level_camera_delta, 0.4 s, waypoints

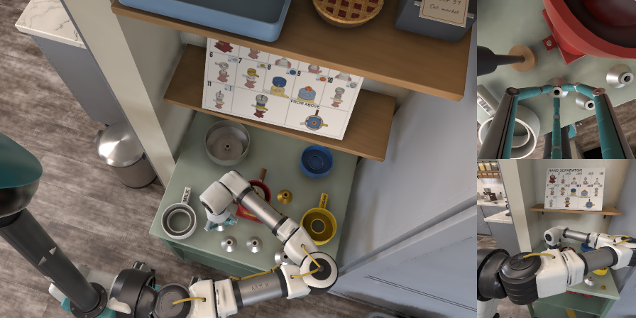R -70 1450 344, 0 100 0, 28 0 -96, 22, tips 0 -16 200, 16 9 199, -15 9 200. Base. Camera 1474, 0 93 38, 100 0 0

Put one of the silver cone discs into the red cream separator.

R500488500500500500483t500515494i483490493m519489492 B500500500
